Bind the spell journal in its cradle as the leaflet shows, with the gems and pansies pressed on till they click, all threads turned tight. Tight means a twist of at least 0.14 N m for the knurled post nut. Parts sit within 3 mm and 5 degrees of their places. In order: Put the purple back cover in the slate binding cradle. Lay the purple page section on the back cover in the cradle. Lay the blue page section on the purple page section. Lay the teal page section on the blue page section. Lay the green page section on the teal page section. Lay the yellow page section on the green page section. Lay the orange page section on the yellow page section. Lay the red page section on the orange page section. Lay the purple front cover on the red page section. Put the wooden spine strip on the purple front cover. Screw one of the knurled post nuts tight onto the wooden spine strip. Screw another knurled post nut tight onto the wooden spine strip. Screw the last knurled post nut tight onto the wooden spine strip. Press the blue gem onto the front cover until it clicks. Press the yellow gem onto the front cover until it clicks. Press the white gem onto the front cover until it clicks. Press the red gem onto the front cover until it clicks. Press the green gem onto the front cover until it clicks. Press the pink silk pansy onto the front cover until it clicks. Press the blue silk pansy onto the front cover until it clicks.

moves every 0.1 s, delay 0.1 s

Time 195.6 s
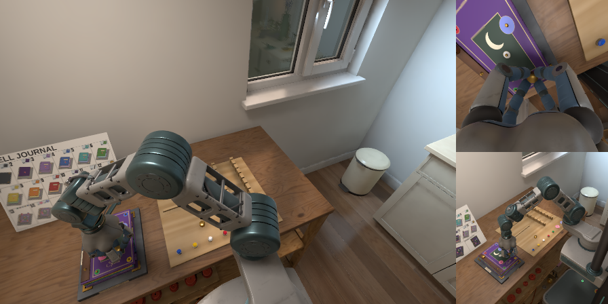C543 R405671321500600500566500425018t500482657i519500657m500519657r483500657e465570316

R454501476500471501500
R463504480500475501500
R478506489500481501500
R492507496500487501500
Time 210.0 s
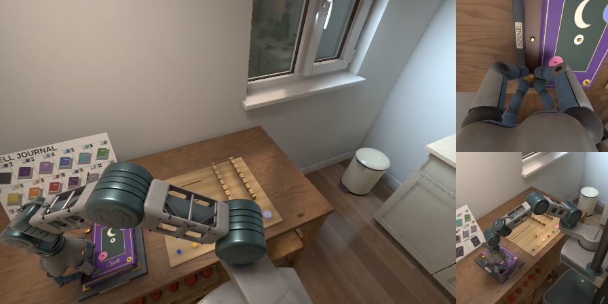C543 R387677311500600500594500465021t500478657i519500658m500518658r480500658e452580311

R500500500500525500500t500504499i495500497m500493497r508500497
R500500500500548500500i496500498m500495498r506500498
R500500500500560500500m500495498
R500500500500562500500i495500498m500494497r507500497
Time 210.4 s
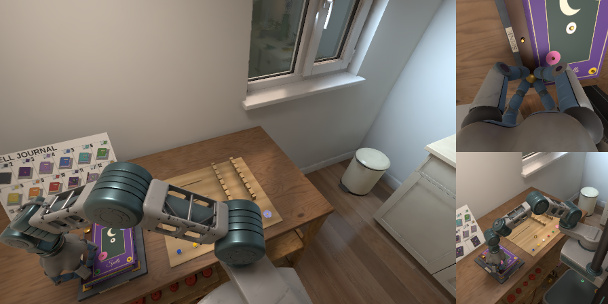C543 R387677311500600500569500428018t500480657i519500657m500517657r482500658e451579311

R500500501500562500500t500503499i494500498m500493497r508500497e500500500
R501500501500563500500i494500497r508500496
R501500501500563500500t500504498
R501500501500563499500
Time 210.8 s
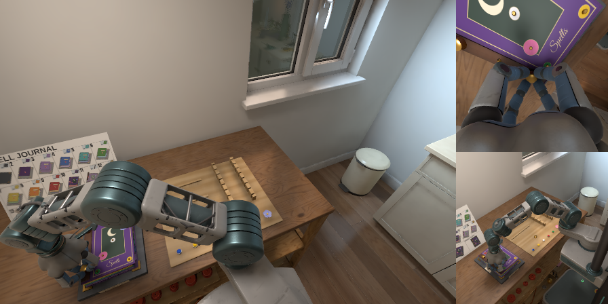C543 R387677311499600500487500401018t500481657i518500657m500517657r482500658e451578310

R501500501500563499500m500492496
R501500500500562500500
R501500500500562500500
R501499500499563500500
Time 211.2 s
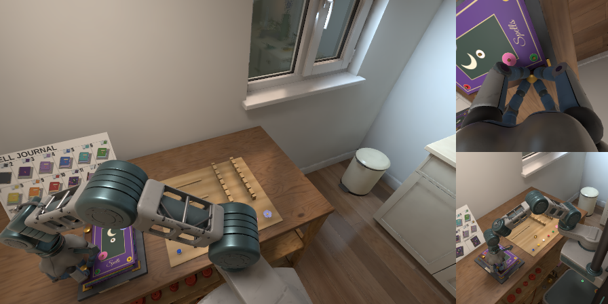C543 R387677311500600500421500439018t500481656i518500656m500517657r482500657e450577310

R502500500499563500500
R502500500500562500500
R502500500500562499500
R501500500500562499500e499499499
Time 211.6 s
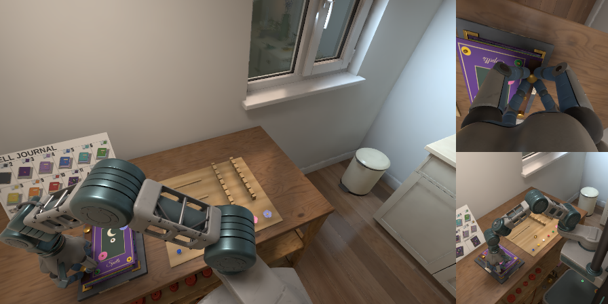C543 R387677311500600500406500535018t500481656i519500656m500518657r482500657e449575309

R502499500499562500500
R502499499500563500500
R501500499500563500500
R501500499500562500500
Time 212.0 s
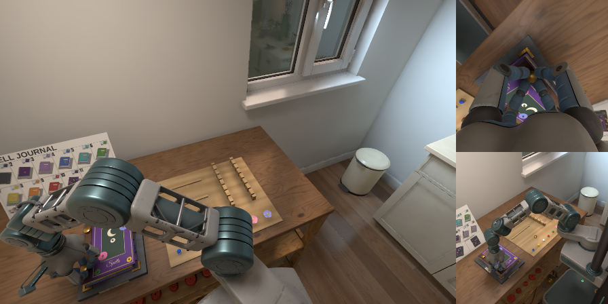C543 R387677311500600500458500591018t500481656i519500657m500517657r482500657e449574308

R501499499500562500500
R501499499500562500500
R500500499500562500500
R500500499500560500500t500502499i495501498m501494497r505501497
